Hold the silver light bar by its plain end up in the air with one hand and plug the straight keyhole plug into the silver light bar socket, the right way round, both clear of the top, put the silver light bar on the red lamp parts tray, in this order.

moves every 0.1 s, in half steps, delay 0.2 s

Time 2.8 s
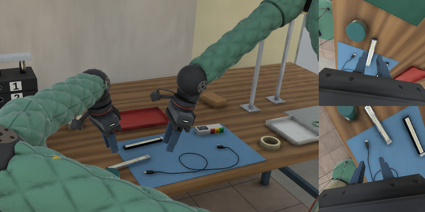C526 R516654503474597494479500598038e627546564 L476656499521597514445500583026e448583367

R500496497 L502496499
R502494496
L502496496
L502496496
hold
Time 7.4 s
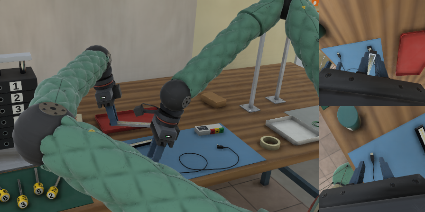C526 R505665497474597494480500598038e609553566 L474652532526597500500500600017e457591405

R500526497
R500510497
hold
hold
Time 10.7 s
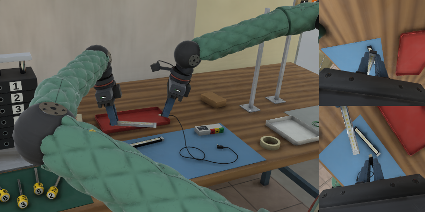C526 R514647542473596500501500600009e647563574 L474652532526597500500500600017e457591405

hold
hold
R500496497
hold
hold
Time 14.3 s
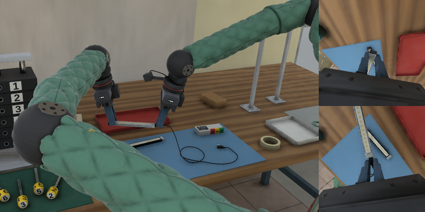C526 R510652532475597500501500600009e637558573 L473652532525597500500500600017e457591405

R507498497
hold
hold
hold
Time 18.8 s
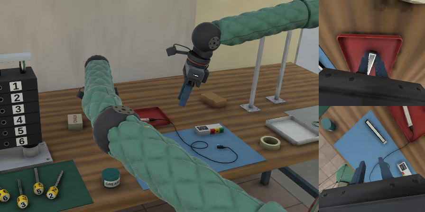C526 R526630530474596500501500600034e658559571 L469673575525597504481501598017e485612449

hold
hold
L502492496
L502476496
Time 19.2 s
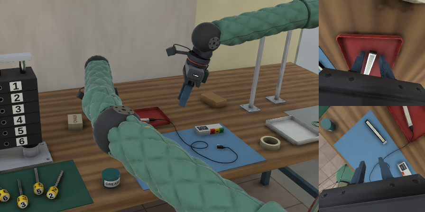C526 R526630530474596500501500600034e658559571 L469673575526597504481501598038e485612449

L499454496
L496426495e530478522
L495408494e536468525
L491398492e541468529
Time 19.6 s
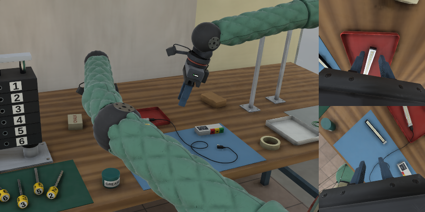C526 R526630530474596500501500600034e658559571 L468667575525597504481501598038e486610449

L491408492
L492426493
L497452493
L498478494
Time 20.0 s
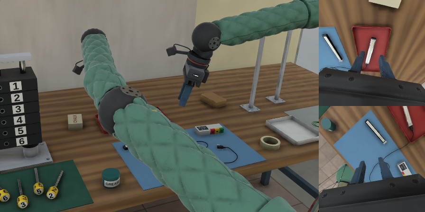C526 R526630530474596500501500600034e658559571 L466648574525597504481500598038e488600449

hold
hold
L502498493
hold
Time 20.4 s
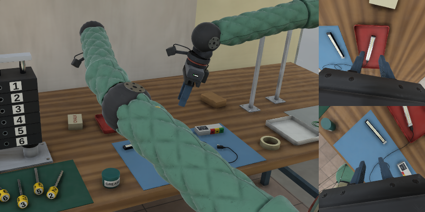C526 R526630530474596500501500600034e658559571 L465644575526597504481501598038e490598451

hold
hold
hold
hold
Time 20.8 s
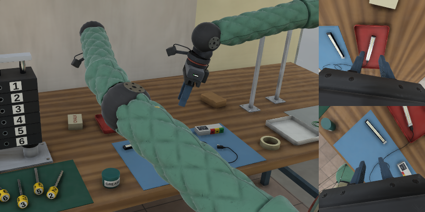C526 R526630530474596500501500600034e658559571 L465644574525597504481501598038e490598450

hold
hold
hold
hold
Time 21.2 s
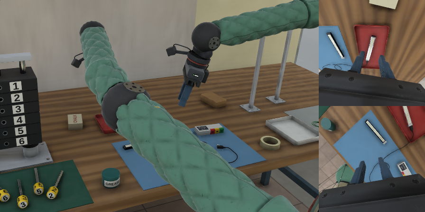C526 R526630530474596500501500600034e658559571 L465644574525597504481501598038e490598450

hold
hold
hold
hold
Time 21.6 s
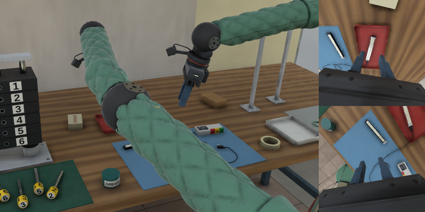C526 R526630530474596500501500600034e658559571 L465644574525597504481501598038e490598450

done
